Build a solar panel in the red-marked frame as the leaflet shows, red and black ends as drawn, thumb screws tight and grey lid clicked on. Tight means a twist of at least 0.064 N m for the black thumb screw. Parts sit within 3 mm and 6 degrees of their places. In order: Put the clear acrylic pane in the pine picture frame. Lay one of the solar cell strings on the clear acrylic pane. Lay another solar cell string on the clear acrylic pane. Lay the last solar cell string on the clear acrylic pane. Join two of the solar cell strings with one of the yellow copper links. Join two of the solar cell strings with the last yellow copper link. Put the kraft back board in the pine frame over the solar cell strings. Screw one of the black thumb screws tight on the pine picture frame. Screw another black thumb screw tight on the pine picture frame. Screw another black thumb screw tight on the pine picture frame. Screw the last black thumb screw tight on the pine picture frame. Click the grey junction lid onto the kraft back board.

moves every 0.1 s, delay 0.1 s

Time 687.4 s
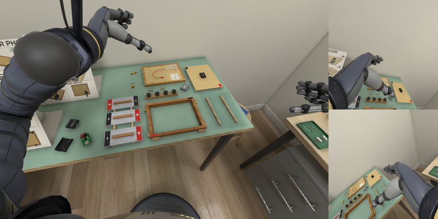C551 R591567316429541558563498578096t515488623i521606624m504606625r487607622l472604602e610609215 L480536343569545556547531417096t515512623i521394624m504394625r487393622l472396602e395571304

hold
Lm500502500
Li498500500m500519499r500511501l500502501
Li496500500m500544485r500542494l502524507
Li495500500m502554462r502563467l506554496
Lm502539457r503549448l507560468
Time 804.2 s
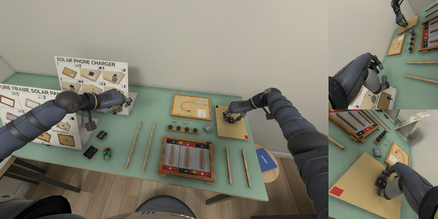C551 R593660360500600501401500515034t515521625i523570625m507570625r490541566l479539559e599588288 L452620347512594532417527451010t518471606i518435607m507457574r490460566l479461559e372584263

Ri500496500m500495500
Rt500507499i500496500m500500499
Rt500507499i500501500m500501499
Rt500502500i501500500m500499500
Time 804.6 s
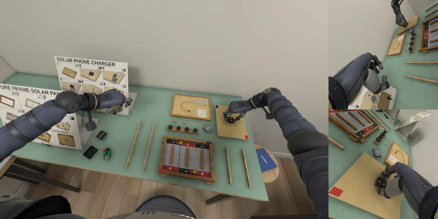C551 R593660360500600501401500515026t515525625i524566625m507567625r490541566l479539559e599588288 L452620347512594532417527451010t518471606i518435607m507457574r490460566l479461559e372584263

Rt501507498i500496499m500495499r500500499
Rt501513497i499492498m499492498r500500497l500500497
Rt502518495i498490498m499490497
R500501499r500500497
R500495499i499492498r500500497l501501498
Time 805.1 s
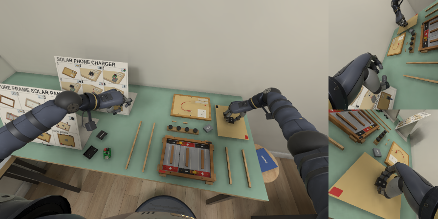C551 R593660360500600501401500515023t515527624i523565625m506565625r490541563l479539557e599589288 L452620347512594532417527451010t518471606i518435607m507457574r490460566l479461559e372584262

R500488499l501501498
R498478498500502500500r500500497l501501498
R494474495500504500500l500500498
R486480489500509500500t501518495r499500497l500500498e526504471
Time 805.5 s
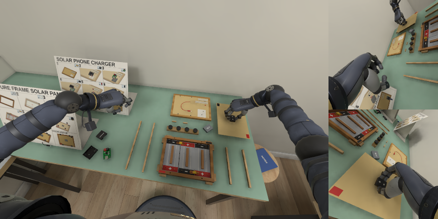C551 R592653359500600500401500517023t515527624i523565625m506565625r491541560l479540554e602589284 L452620346512594532417527451010t518471606i518435607m507457574r490460566l479461559e371584262

R478490483500515500500
R474496479500518501500r500501498l500501498
R473498479500518501500
R473500479500517501500
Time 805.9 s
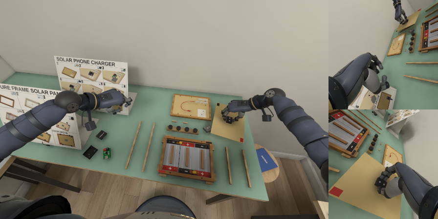C551 R583649352501600500408501538023t515527624i524565625m506565625r490541557l479541552e613591270 L452619347512594532417527451010t518471606i518435607m507457574r490460566l479461559e371584262

R473500480500517500500r499501499l500501499
R473500480500518500500
R473500479500518501500
R473501479500518501500
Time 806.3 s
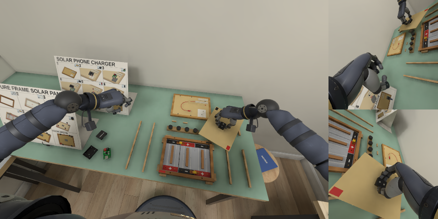C551 R571649343501600500421501561023t515527624i524565625m506565625r490542556l478542551e619593258 L452619346512594532417527451010t518471606i518435607m507457574r490460566l479461559e371584262

R473501479500518501500
R473500479500517500500
R473500479500517500500
R473500480500518500500
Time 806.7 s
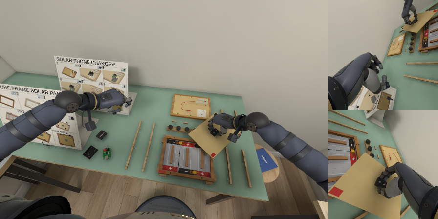C551 R559649334501600500439500580023t515527624i524565625m506565625r490542556l478542551e620595251 L452619347512594532417527451010t518471606i518435607m507457574r490460566l479461559e371584262

R474501480499518500500
R474500480499518500500
R474500480500518500500
R474500480500518500500
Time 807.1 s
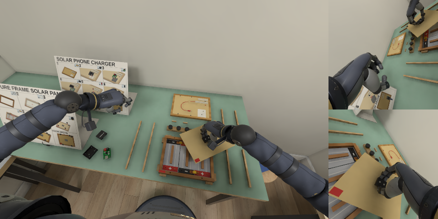C551 R548650325501600500463501593023t515527624i524565625m506565625r490542556l478542551e615603246 L452619346512594532417527451010t518471606i518435607m507457574r490460566l479461559e371584262

R474501480500518500500
R473501480500517499500
R473500479500517499500
R474500479500518500500
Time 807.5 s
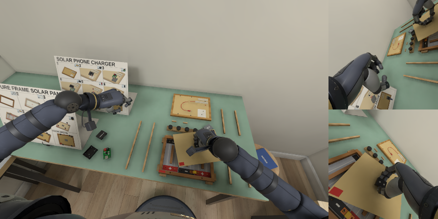C551 R537650316501600500489500599023t515527624i524565625m506565625r490542556l478542551e604615242 L452619347512594532417527451010t518471606i518435607m507457574r490460566l479461559e371584262

R475501480500517500500
R479504484500513499500
R485507489500509499500
R493509495499505500500
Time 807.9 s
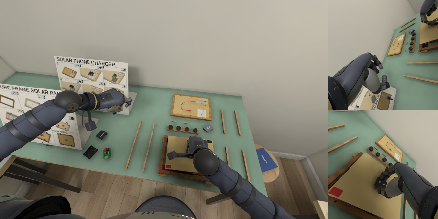C551 R527651308501600500512500599023t515527624i524565625m506565625r490542556l478542551e589624238 L452619347512594532417527451010t518471606i518435607m507457574r490460566l479461559e372584263

R498509498
R500506500
R500502500
R500500500
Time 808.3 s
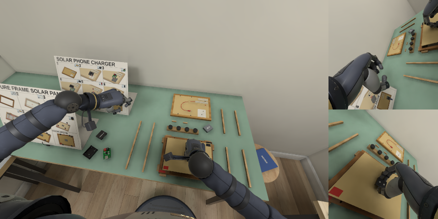C551 R526654307500600499515501599023t515527624i524565625m506565625r490542556l478542551e586625237 L452619346512594532417527451010t518471606i518435607m507457574r490460566l479461559e371584262

hold
Rt501517495m500491496r500501499
hold
hold
R500504501499501499500
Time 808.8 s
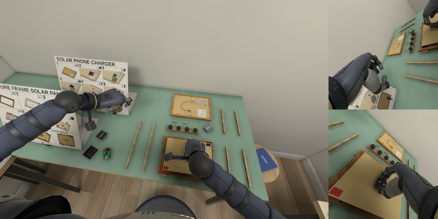C551 R526654307500600499515501599023t515527624i524565625m506565625r490543556l478542551e586625237 L452619346512594532417527451010t518471606i518435607m507457574r490460566l479461559e371584262

R500507501498501498500
R500507501
R500506501
R500504500
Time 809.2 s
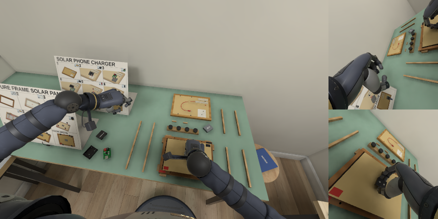C551 R526657308502600497516502599023t515527624i524565625m507565625r490543556l478542551e585626237 L452619346512594532417527451010t518471606i518435607m507457574r490460566l479461559e372584262

R500502500
R499501501
R498500503
R497500504
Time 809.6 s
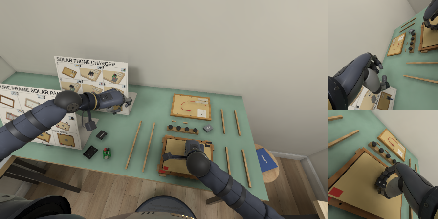C551 R526658308502600497516502599023t515527624i524565625m507565625r490543556l478542551e585626237 L452619347512594532417527451010t518471606i518435607m507457574r490460566l479461559e371584263

R497500504
hold
R500500501
R500501500502500500500
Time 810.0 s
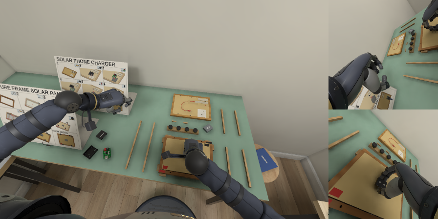C551 R525658309502600497516502599023t514526624i523564625m506564625r490543556l478542551e583626238 L452619347512594532417527451010t518471606i518435607m507457574r490460566l479461559e371584263

R501501499503500501500
R502501498
R502501498
hold
